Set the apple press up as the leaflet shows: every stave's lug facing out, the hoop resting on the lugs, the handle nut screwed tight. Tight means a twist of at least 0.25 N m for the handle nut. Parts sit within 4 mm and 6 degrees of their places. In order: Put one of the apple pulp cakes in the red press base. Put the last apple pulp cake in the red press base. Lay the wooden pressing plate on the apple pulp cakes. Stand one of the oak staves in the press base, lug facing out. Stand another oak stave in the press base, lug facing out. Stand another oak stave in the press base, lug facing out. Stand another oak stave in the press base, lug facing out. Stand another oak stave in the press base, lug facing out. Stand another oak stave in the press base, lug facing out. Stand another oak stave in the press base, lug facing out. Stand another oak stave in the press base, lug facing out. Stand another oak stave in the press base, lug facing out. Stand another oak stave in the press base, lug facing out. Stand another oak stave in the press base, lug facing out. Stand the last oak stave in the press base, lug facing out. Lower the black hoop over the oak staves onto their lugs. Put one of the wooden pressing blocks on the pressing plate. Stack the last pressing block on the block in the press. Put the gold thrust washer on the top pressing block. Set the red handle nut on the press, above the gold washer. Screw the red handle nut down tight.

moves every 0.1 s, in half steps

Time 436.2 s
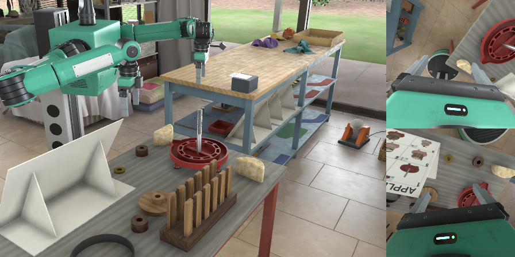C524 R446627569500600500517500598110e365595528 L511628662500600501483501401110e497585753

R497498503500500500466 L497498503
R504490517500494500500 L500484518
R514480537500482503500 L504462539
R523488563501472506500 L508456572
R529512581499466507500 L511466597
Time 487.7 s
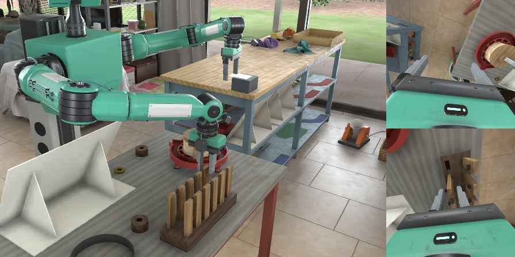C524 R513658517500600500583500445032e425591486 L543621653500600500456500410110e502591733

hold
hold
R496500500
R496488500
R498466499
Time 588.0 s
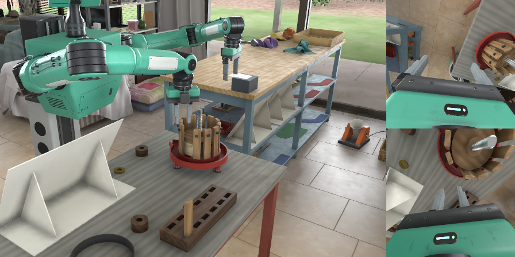C524 R493637562500600500598500518032e430564498 L543621653500600500456500410110e502591733

R505504389498526499500
R505508389498526499500
R504508386500528500500
R504510386500528500500e458510466
R506512387500526500500e463512471
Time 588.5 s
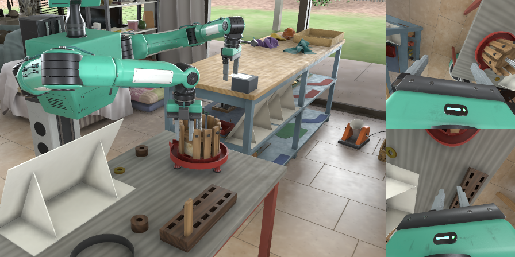C524 R495639533500600500600500494032e417568486 L543621653500600500456500410110e502591733

R505512389498526499500
R505514389498526499500
R505512389498526499500
R505514389500526500500
R505514389500526500500e486518487
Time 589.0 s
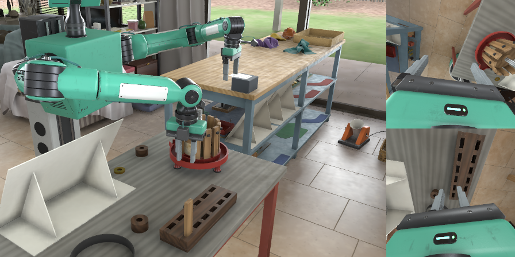C524 R497643503500600501595500470032e408573479 L543621653500600500456500410110e502591733

R505514389498526499500e491514492
R505510389498526499500e496516494
R504510391498526499500e500518496
R506508402498526499500
R504506417498524499500
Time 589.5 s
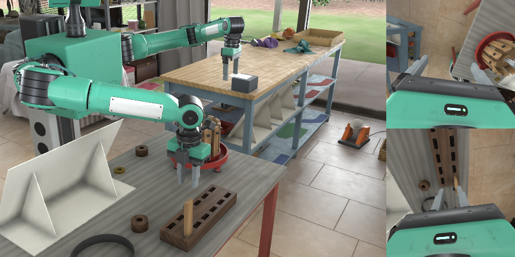C524 R499646475500600500586500448032e406577477 L543621653500600500456500410110e502591733

R501502448
R499500473
R500500491
R499498497
hold
hold
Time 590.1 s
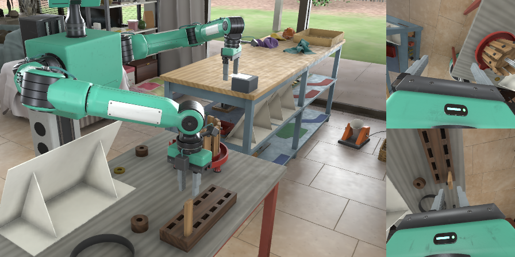C524 R499647470500600500584500445032e406578477 L543621653500600500456500410110e502591733

R497498501500502500500
hold
R497498501500500500500
R497504501
R498524504
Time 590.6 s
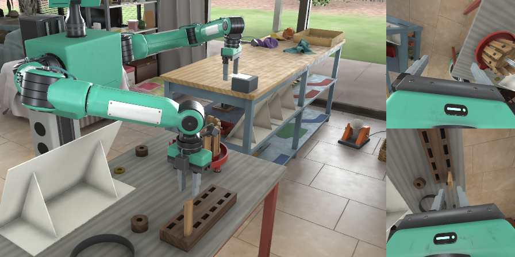C524 R499647470500600500583500445032e406578477 L543621653500600500456500410110e502591733

R498546504502502501500
R498550504
R497542501
R497522501
R497510501
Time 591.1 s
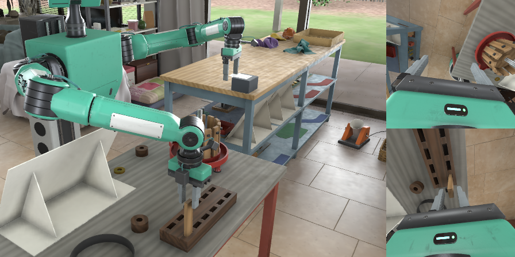C524 R499658470499600501583501444032e408583477 L543621653500600500456500410110e502591733

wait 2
R498498499
hold
R497498501500500500468
R497498501
hold
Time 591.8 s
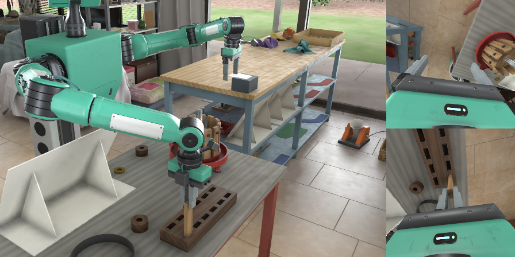C524 R499658470499600501583501444012e408584477 L543621653500600500457500410110e502591733

hold
R497494501
R497476501
R497452501
R498432510501492498500
